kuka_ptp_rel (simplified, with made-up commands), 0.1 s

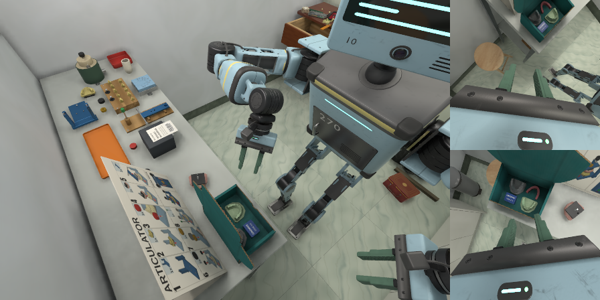R joints 122 36 -83 119 -101 78 50, 487 -71 207, 40 27 -88, 56 -83 1, 38. L joints 109 68 -57 112 -76 88 -11, 476 291 267, 26 -41 -87, -85 -53 -1, 38. Torso joints 424. Base. Camera 765 177 781, -36 -48 -80, -81 59 1

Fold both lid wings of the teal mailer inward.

R: PTP_REL {A1 -0.62, A2 1.25, A3 0.75, A4 -3.00, A5 2.69, A6 -1.18, A7 -9.08}
L: PTP_REL {A1 0.09, A2 -3.46, A3 -0.63, A4 -3.66, A5 -0.85, A6 0.72, A7 -2.91}
